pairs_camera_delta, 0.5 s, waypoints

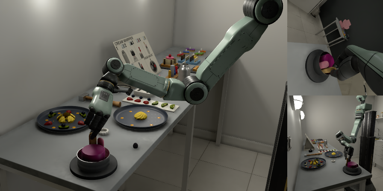R -184 138 1192, -43 88 19, 12 27 -96, 0, tips 20 44 149, 22 69 150, 8 54 78, -14 50 69. Base. Camera 672, 3 -93 -36

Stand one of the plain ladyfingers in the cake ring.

position x=+0 y=+14 z=+6 rotation rx=+0.0 ry=+0.0 rz=+0.0 thumb thumb_x=+0 thumb_y=+5 thumb_z=-1 index index_x=+0 index_y=-4 index_z=-1 middle middle_x=+0 middle_y=-1 middle_z=+0 ring ring_x=+0 ring_y=+0 ring_z=+1 | base forward=+0 left=+0 turn_left=+0.0
